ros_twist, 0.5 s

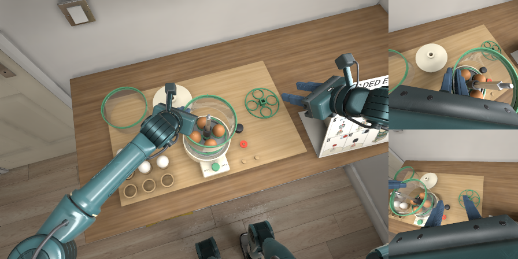R 518 -198 1157, 67 26 -69, 36 -93 0, 46. L 591 90 1065, 51 -39 -76, -62 -79 -2, 8. Base. Camera 293 134 1682, 35 -8 -93, -28 -96 -2

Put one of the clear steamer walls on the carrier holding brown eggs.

right_twist: {linear: {x: 0.000, y: 0.000, z: 0.000}, angular: {x: 0.00, y: 0.00, z: 0.00}}
right_gripper: {position: 0.046}
left_twist: {linear: {x: -0.001, y: -0.001, z: -0.069}, angular: {x: 0.01, y: 0.00, z: -0.19}}
left_gripper: {position: 0.000}
cmd_vel: {linear: {x: 0.000, y: 0.000}, angular: {z: 0.000}}
